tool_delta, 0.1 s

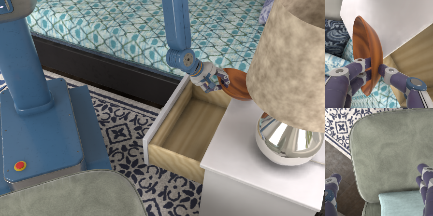R -566 704 366, 0 100 0, 94 0 33, 126, tips 0 -75 146, 12 74 147, -12 74 147. L 203 855 936, 64 73 24, -68 69 -25, 0, tips 0 6 143, 12 -13 147, -12 -11 147. Camera 1459, -1 72 69, 100 1 0

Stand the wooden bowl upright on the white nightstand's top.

R500500500500500500500 L524465532502501500499t500483491i500522489m500522488
